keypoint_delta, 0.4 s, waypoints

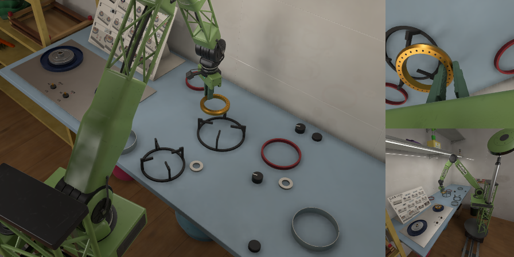R 69 1120 1331, 0 100 0, -47 0 89, 15. Base. Camera 2077, 0 70 72, 100 0 0

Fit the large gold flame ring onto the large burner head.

R494499500493500513507500487 B500500500
